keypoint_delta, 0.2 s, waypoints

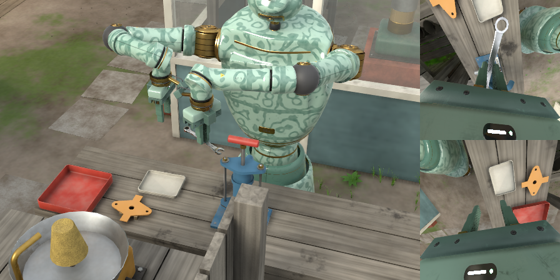R -168 1058 1550, 0 100 1, -33 1 -94, 44. L -39 1049 1402, 0 100 1, 75 -1 66, 13. Base. Camera 1316, -1 60 80, 100 2 0

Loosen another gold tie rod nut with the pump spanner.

R501500500500500500500499500 L507500505491499491509499509 B500500500
